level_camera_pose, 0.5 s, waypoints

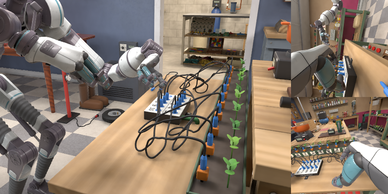R -148 213 662, 39 76 52, 81 -1 -59, 50, tips 21 9 154, 21 106 155, 9 55 93. L 49 341 978, 48 56 -67, 63 31 71, 27, tips 23 -25 135, 25 -89 135, 9 -55 90. Base. Camera 409, 0 37 93, 100 0 0
R463553416539576552581499441050t500500500i500500500m500500500 L512585494548556433563531571027t500500500i500500500m500500500 B500500500

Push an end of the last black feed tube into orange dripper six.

Rt501500500m500500499 L508586505546565439533551580051t499517518i496484519m500501503
